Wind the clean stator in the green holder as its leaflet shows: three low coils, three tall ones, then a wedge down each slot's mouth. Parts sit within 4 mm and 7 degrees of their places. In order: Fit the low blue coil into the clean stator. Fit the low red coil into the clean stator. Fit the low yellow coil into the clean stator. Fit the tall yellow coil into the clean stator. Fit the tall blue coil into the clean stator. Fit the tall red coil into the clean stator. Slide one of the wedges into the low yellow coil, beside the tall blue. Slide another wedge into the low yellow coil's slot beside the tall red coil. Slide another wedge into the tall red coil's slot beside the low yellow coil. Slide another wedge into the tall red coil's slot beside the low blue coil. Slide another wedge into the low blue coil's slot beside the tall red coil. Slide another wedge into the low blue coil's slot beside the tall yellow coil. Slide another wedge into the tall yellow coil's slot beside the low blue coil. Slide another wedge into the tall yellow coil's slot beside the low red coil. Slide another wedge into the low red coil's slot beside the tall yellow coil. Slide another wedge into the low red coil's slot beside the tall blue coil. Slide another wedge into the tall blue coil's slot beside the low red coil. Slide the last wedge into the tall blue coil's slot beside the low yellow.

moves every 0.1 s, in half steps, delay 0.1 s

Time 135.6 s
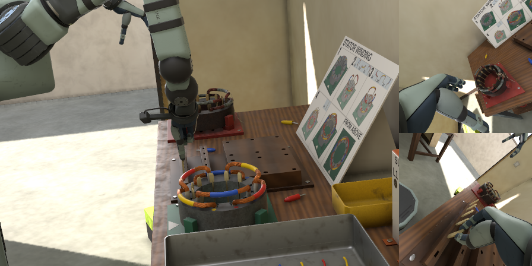C518 R479618588499600499493500600001t512529605i513548606m505537561r492534555e474503558 L447567698500600500407500463080t513510603i518411604m503411605r489410602e392467655

R496444500
R498432500
R503422492
R513418477500498500500
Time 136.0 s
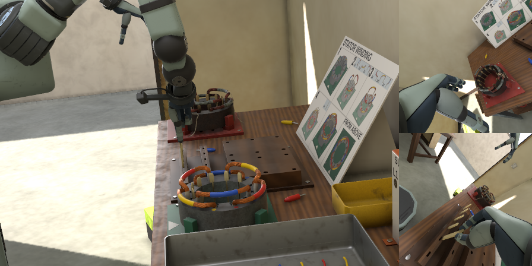C518 R479605588500600500494500600001t512529605i513548606m505537561r492534554e467492558 L447567698500600500407500463080t513510603i518411604m503411605r489410602e392467655

R532434452500494500500
R554458420500488500500
R569480400502486502500
R574494392502486502500
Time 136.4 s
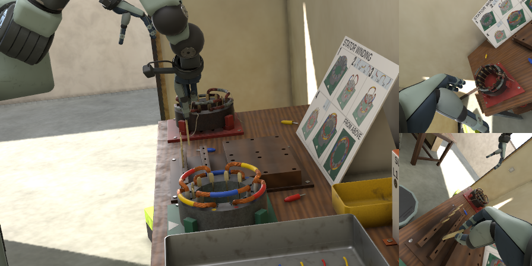C518 R485591577500600500489500599001t512529605i513548606m505537561r492534554e459484551 L447567698500600500407500463080t513510603i518411604m503411605r489410602e392467655

R574500390500484500500
R572500392500484498500
R564508405500486500500
R556526424500490500500
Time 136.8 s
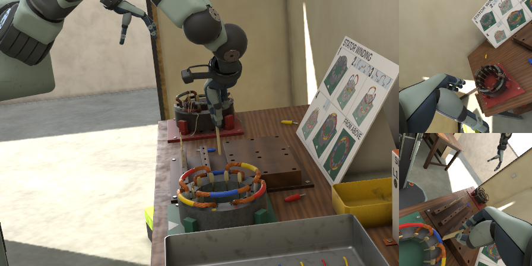C518 R502590553499600501477499597001t512529605i513548606m505537561r492534554e463495536 L448567698500600500407500463080t513510603i518411604m503411605r489410602e392467655

R542536451500494498500
R523538481
R506528499
R500514504
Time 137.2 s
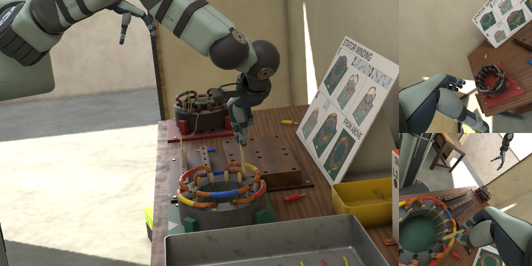C518 R512598541499600501472499596001t512529605i513548606m505537561r492534554e468510527 L448567697500600500407500463080t513510603i518411604m503411605r489410602e392467655

R498504504
hold
hold
hold
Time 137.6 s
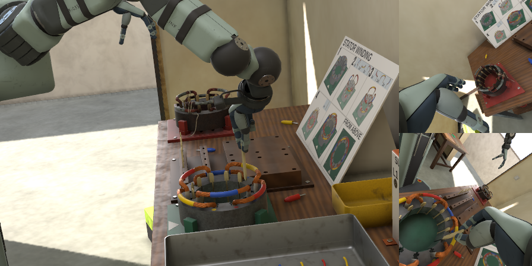C518 R512600542499600501472499596001t512529605i513548606m505537561r492534554e469512527 L447567698500600500407500463080t513510603i518411604m503411605r489410602e392467655

hold
hold
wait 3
R496496501
hold
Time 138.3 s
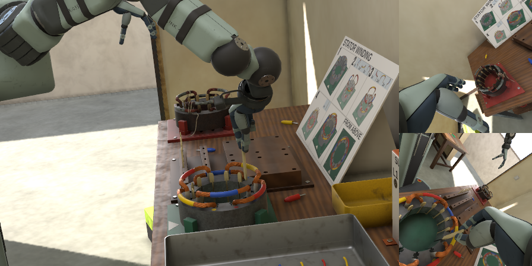C518 R512600542499600501472499596001t512529605i513548606m505537561r492534554e469512527 L447567698500600500407500463080t513510603i518411604m503411605r489410602e392467655

hold
hold
R502506502
R506512503
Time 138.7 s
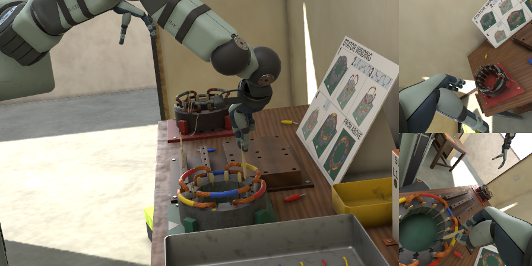C518 R512600542499600501472499596001t512529605i513548606m505537561r492534554e469511527 L447567698500600500407500463080t513510603i518411604m503411605r489410602e392467655

R504510502
R500506502
R498504502
R498504502
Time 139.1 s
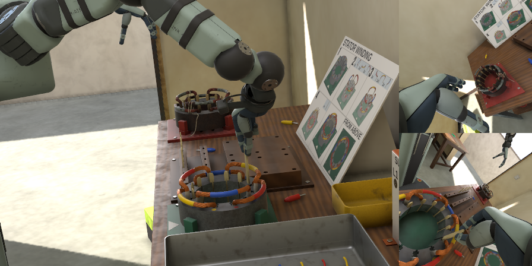C518 R513602542499600501472499596001t512529605i513548606m505537561r492534554e470514527 L447567698500600500407500463080t513510603i518411604m503411605r489410602e392467655

R498506504
R498508504
R498508502
R498508500
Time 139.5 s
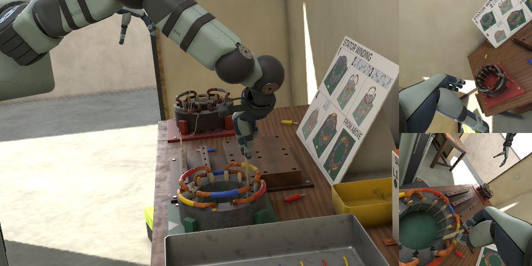C518 R513604542499600501472499596001t512529605i513548606m505537561r492534554e470515528 L447567698500600500407500463080t513510603i518411604m503411605r489410602e392467655

hold
hold
hold
R496504501
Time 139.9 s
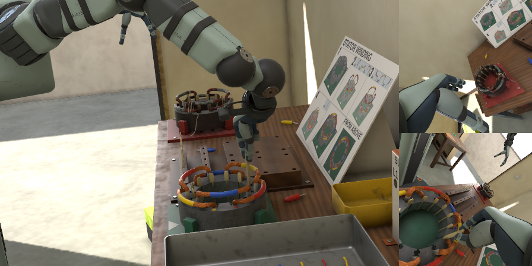C518 R514605542499600501472499596001t512529605i513548606m505537561r492534554e470516527 L447567698500600500407500463080t513510603i518411604m503411605r489410602e392467655

R496514501
R498526502
R498536500500500502500
R498540500
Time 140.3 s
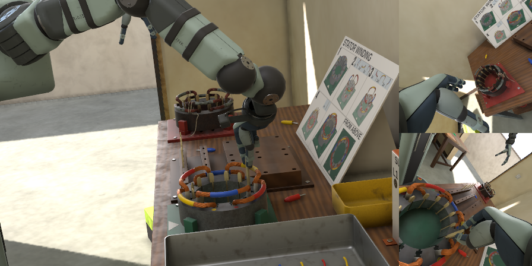C518 R513609542499600501472499596001t512529605i513548606m505537561r492534554e471519528 L447567698500600500407500463080t513510603i518411604m503411605r489410602e392467655

R496536500
R496528501
R496518501
hold
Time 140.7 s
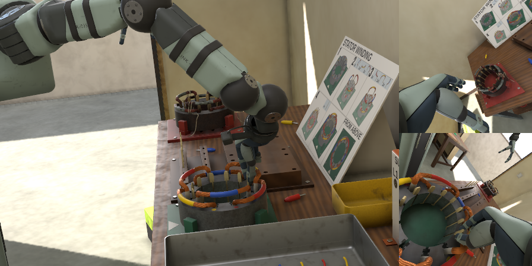C518 R513617542498600501472499596001t512529605i513548606m505537561r492534554e473526527 L447567698500600500407500463080t513510603i518411604m503411605r489410602e392467655

hold
hold
Rt501501500i500499500
Rt501500500i500499500
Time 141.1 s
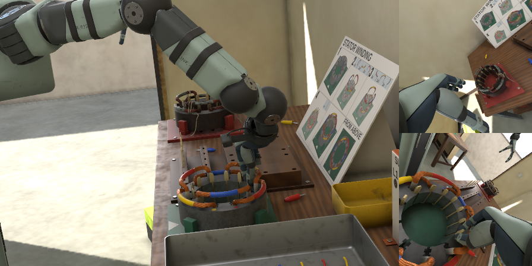C518 R513618542499600501472499596001t512529605i513548606m505537561r492534554e473527527 L447567698500600500407500463080t513510603i518411604m503411605r489410602e392467655

R498496502t500499500i500501500
R498492502
R498474502t500499500i500502500
R493452505t500498500
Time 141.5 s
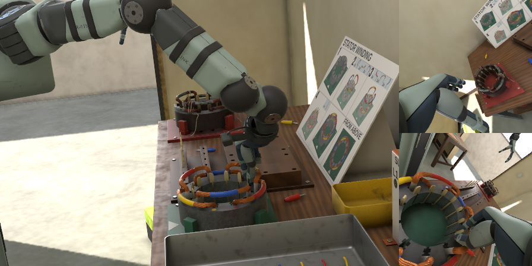C518 R513617542498600501472499596003t512528605i513549606m505537561r492534554e473526527 L447567698500600500407500463080t513510603i518411604m503411605r489410602e392467655

R483436520500502500500t500496500i499505500
R470430543500506500500t500497500m500500501r500500501
R450448576498508500500
R431474604498512500500e489416569
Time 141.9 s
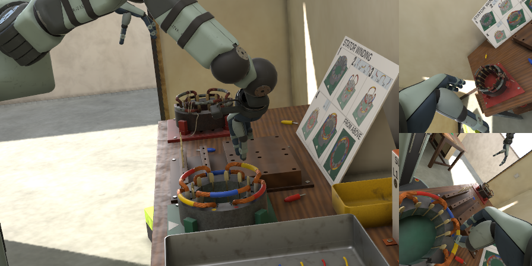C518 R511605546499600501474499597008t512525605i513552606m505537561r492534554e471513531 L447567698500600500407500463080t513510603i518411604m503411605r489410602e392467655

R421490617498514500500e487430571
R421496617500514500500
R421498617500512500500
R421502615500512500500
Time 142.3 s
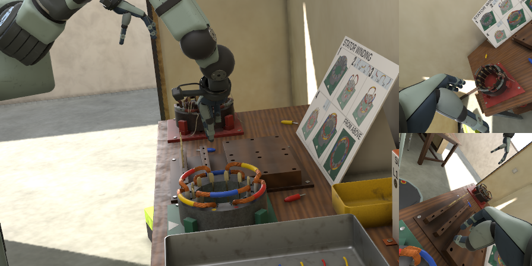C518 R494602574499600500485500599009t512524605i513554606m505537562r492534555e468497546 L447567698500600500407500463080t513510603i518411604m503411605r489410602e393467655

R429514604500512500500
R440530589500510500500
R458550561500506500500
R478562531500504500500
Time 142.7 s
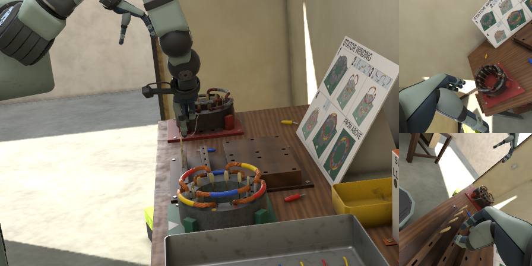C518 R481606594500600499493501600009t512524605i513554606m505537562r492534555e468494560 L447567698500600500407500463080t513510603i518411604m503411605r489410602e393467655

R490556513
R496540501
R496522500
R498510500
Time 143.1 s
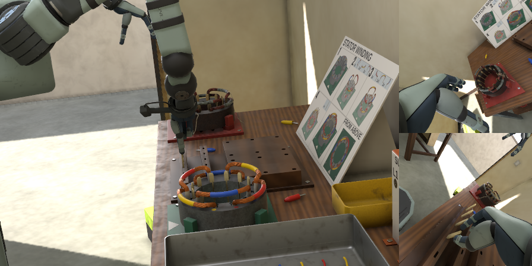C518 R478618598499600499494501600009t512524605i513554606m505537562r492534555e474503564 L448567698500600500407500463080t513510603i518411604m503411605r489410602e392467655

hold
R498500500
hold
hold
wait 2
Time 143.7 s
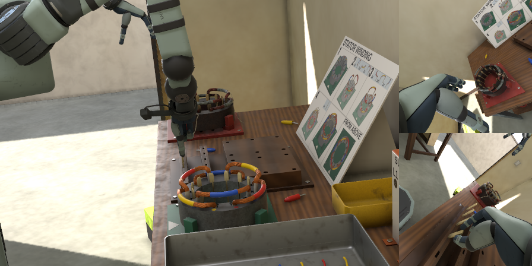C518 R478619598499600499494501600009t512524605i513554606m505537562r492534555e474505564 L447567698500600500407500463080t513510603i518411604m503411605r489410602e392467655

hold
R498500498
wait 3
Rt500505500i500495500
Rt500506500i501493500
Rt500506500i501493500
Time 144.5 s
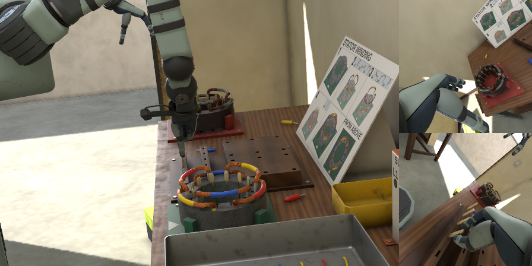C518 R478619598499600499494501600008t512525605i513553606m505537562r492534555e475505564 L447567698500600500407500463080t513510603i518411604m503411605r489410602e392467655

Rt500506500i501493500
Rt500502499i500497499
Ri500497498r500500499
R498490500m500500499
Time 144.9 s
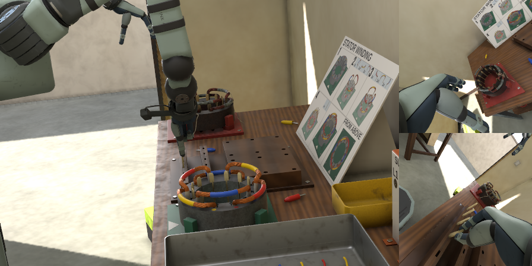C518 R478619598499600499494501600001t512529605i513547607m505537562r492534555e475505564 L447567698500600500407500463080t513510603i518411604m503411605r489410602e392467655

R498476500t501503499
R498464500i500500499
R498456500
R496444501
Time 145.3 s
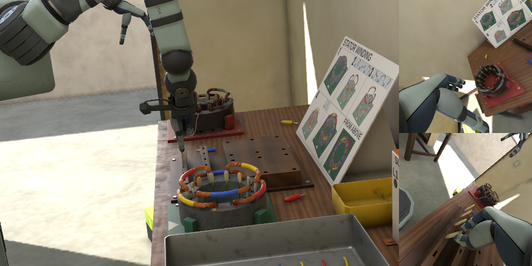C518 R478615598499600499494501600002t512527605i514545606m505537561r492534554e472501563 L447567698500600500407500463080t513510603i518411604m503411605r489410602e392467655

R498432500
R503422490
R511420475500504500500
R527432447500508500500
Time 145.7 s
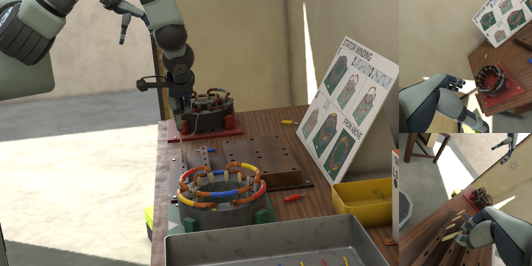C518 R478601597500600499494501600002t512527605i514545606m505537561r492534554e464489561 L447567698500600500407500463080t513510603i518411604m503411605r489410602e392467655

R545458415500512500500
R556480392500514500500
R559492386500514500500
R561498385500516500500
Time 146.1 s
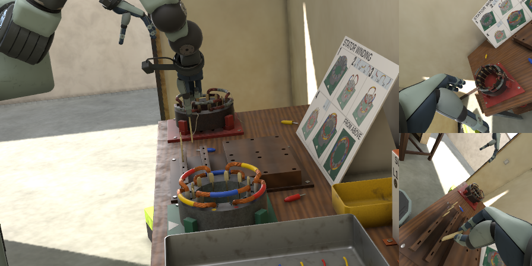C518 R487590580500600500503500600002t512527605i514545606m505537561r492534554e457483549 L447567698500600500407500463080t513510603i518411604m503411605r489410602e393467655

R561500385500516500500
R558500388500514500500
R556498388500516500500
R553508396500516500500
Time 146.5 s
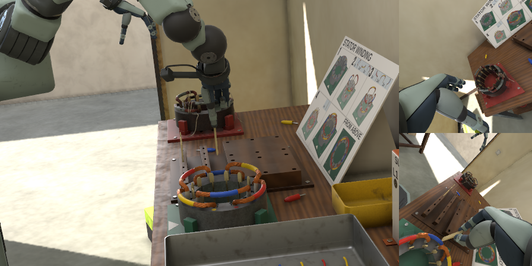C518 R499590558499600500513500599002t512527605i514545606m505537561r492534554e458490534 L447567698500600500407500463080t513510603i518411604m503411605r489410602e393467655

R549526411500512498500
R535536442498508498500
R519536476
R506528497
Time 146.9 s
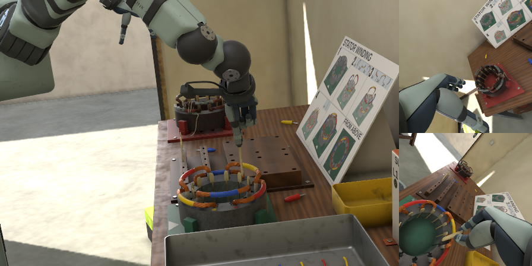C518 R511595535499600501523499597002t512527605i514545606m505537561r492534554e460501523 L447567697500600500407500463080t513510603i518411604m503411605r489410602e393467655

R500514502
R496504501
hold
hold
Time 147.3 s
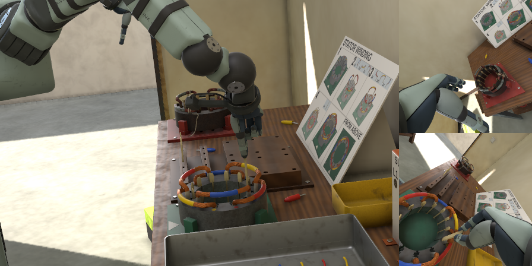C518 R513600534500600500524500597002t512527605i514545606m505537561r492534554e462505522 L447567698500600500407500463080t513510603i518411604m503411605r489410602e392467655

hold
R498498502
R498498502
hold
hold
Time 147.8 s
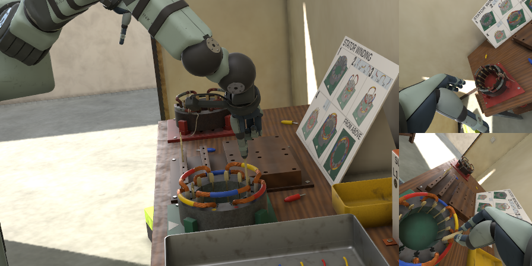C518 R513600534500600500524500597002t512527605i514545606m505537561r492534554e462505522 L447567698500600500407500463080t513510603i518411604m503411605r489410602e393467655

R502506502
R505514505
R505512505500502500500
R503508504
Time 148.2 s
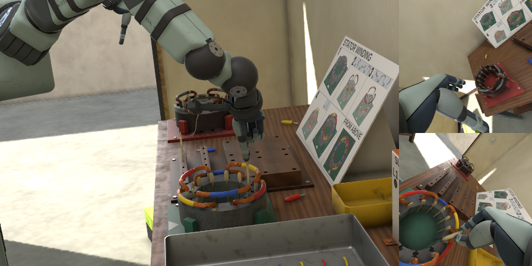C518 R513602535500600500524500597002t512527605i514545606m505537561r492534554e463506522 L447567698500600500407500463080t513510603i518411604m503411605r489410602e393467655

R500504504
R498504502
R498506502
R500508502
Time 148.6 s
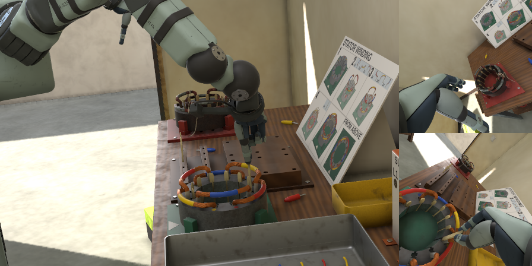C518 R514603535500600500525500597002t512527605i514545606m505537561r492534554e464508522 L447567698500600500407500463080t513510603i518411604m503411605r489410602e393467655

R498508502
R498508502
hold
hold
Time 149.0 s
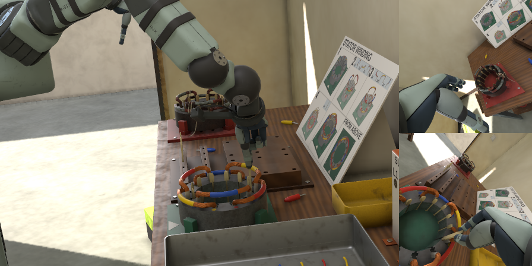C518 R515606535500600500525500597002t512527605i514545606m505537561r492534554e464509522 L447567698500600500407500463080t513510603i518411604m503411605r489410602e393467655

hold
hold
hold
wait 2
R496504501502500500500
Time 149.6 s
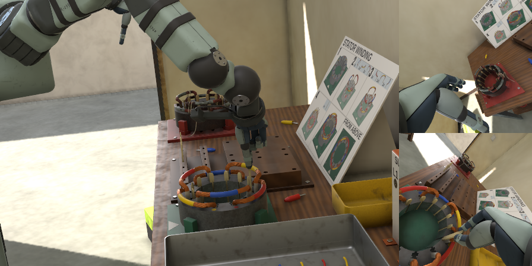C518 R514606535500600500525500597002t512527605i514545606m505537561r492534554e464510522 L447567698500600500407500463080t513510603i518411604m503411605r489410602e393467655

R496512500
R496524498502500500500
R498532500504500499500
R498538500
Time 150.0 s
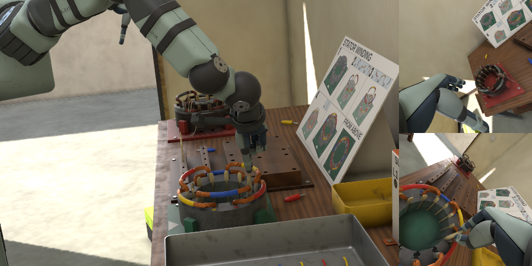C518 R514609535499600501524499597002t512527605i514545606m505537561r492534554e465513521 L447567698500600500407500463080t513510603i518411604m503411605r489410602e393467655

R496536500
R496526501
R498516504
R498506502
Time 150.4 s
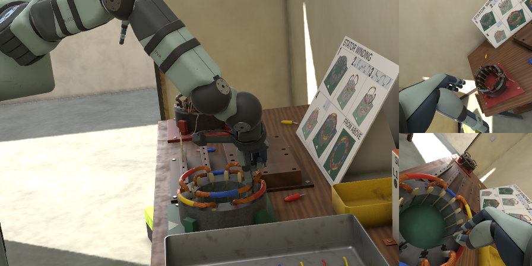C518 R514616535500600503524497597002t512527605i514545606m505537561r492534554e467519520 L447567698500600500407500463080t513510603i518411604m503411605r489410602e393467655

hold
hold
Rt501504499
R498496502t500501500
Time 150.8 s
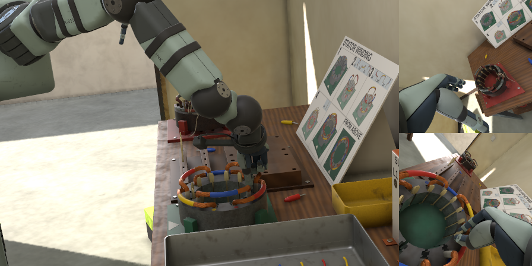C518 R514618535500600503524497597002t512526605i514544606m505537561r492534554e467520520 L447567698500600500407500463080t513510603i518411604m503411605r489410602e393467655

Rt500499500
R496492501
R496474501t500499500i500502501
R496452503i499503501
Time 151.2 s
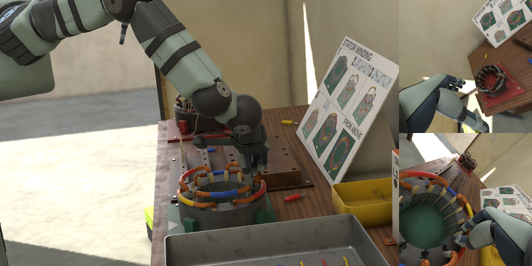C518 R514617535500600503525497597004t512524605i514544606m505537561r492534554e467520520 L447567698500600500407500463080t513510603i518411604m503411605r489410602e393467655

R487436521500496500500t500498500i499506501
R474432545500494500500t500495499i499509500
R458450581498490502500t500497499i499508499m500500501r500500501
R442474612498486502500t500500499e500438563
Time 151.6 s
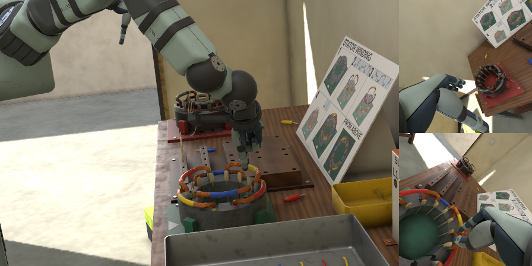C518 R512605540500600503522497597008t512522605i513548607m505537561r492534554e464508523 L447567698500600500407500463080t513510603i518411604m503411605r489410602e393467655

R434490623498486500500t501502500
R434496625498486500500t501503500
R434498623498486500500t500503500
R434500623500484500500
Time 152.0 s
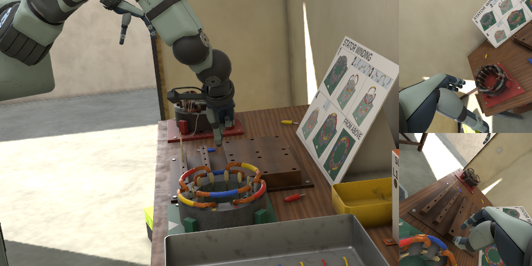C518 R499602566500600501512499599011t513522605i513554605m505537562r492534555e465496539 L447567698500600500407500463080t513510603i518411604m503411605r489410602e392467655

R434498623500484500500
R434500623498486502500
R440514611498488502500
R448532596500488500500
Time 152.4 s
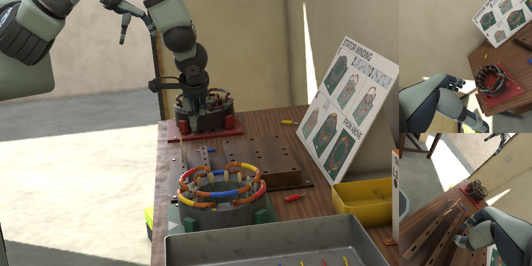C518 R486602593499600500501500600009t512524604i513554605m505537562r492534555e466491556 L447567698500600500407500463080t513510603i518411604m503411605r489410602e392467655

R466550564502492500500
R480562534500496500500
R493554511
R498540502
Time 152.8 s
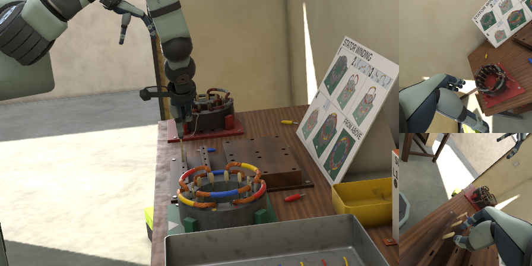C518 R478613608499600499495501600009t512524604i513554605m505537562r492534555e471500568 L447567698500600500407500463080t513510603i518411604m503411605r489410602e392467655

R498524498
R498510498
hold
hold
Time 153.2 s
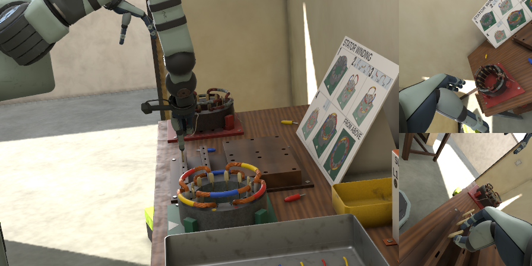C518 R478619608499600499495501600009t512524604i513554605m505537562r492534555e474505569 L447567698500600500407500463080t513510603i518411604m503411605r489410602e392467655

R498498500
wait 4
R498500498
hold
hold
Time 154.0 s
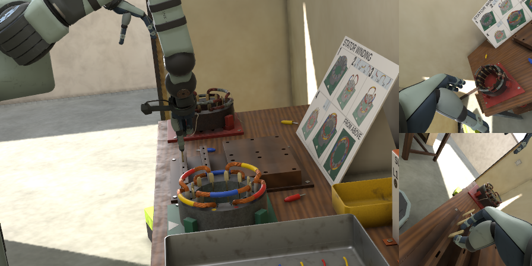C518 R478619608499600499495501600009t512524604i513554605m505537562r492534555e474505569 L447567698500600500407500463080t513510603i518411604m503411605r489410602e392467655

hold
Rt500503500i500497500
Rt500505500i500495500
Ri501495500
Rt500505500i501495500
Rt500504500i501495500
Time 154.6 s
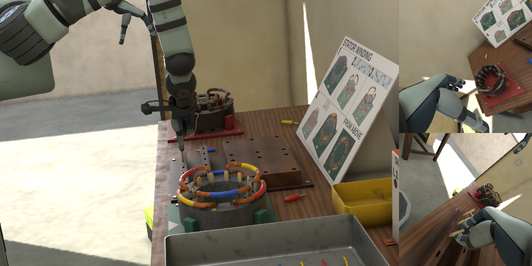C518 R478619608499600499495501600003t513528604i513550605m505537562r492534555e474505569 L447567698500600500407500463080t513510603i518411604m503411605r489410602e392467655

Rt500501500i500498500
R498490500i500499499
R498476500m500499499r500500499
R498464500
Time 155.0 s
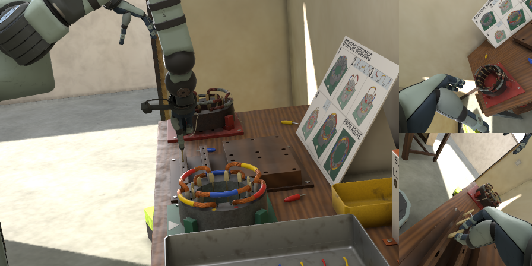C518 R478618608499600499495501600002t512529605i513548606m505537562r492534555e474505569 L447567698500600500407500463080t513510603i518411604m503411605r489410602e392467655

R498456500
R498446500
R498432500
R501422490500502500500
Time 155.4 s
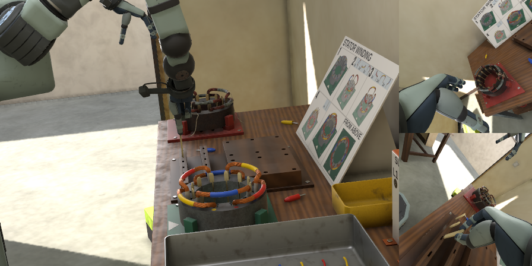C518 R478609608499600499495501600001t512529605i513549605m505536561r492534554e469496568 L447567698500600500407500463080t513510603i518411604m503411605r489410602e392467655

R507418475500506500500
R519434448500516500500
R533458411502526500500
R544480389502534500500
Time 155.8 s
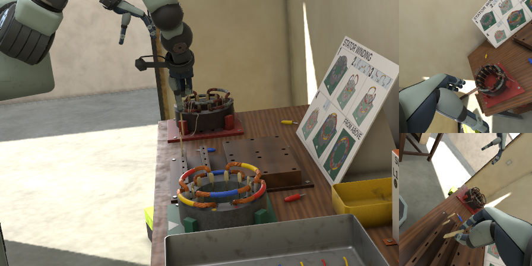C518 R481592600499600499503501600001t512529605i513549605m505536561r492534554e459483560 L447567698500600500407500463080t513510603i518411604m503411605r489410602e392467655

R547492379500536500500
R548498377500536500500
R547500381500536498500
R545498381500536498500
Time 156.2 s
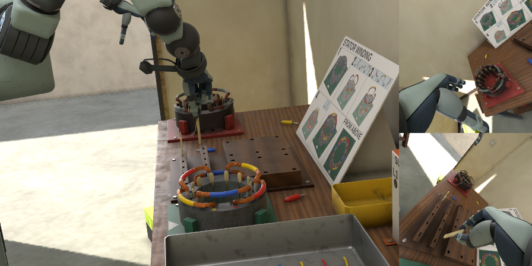C518 R491590573499600501530499595001t512529605i513549605m505536561r492534554e454483543 L447567698500600500407500463080t513510603i518411604m503411605r489410602e392467655

R545498381500536500500
R545498379498538500500
R545500381498538500500
R542508392500532500500e508530467
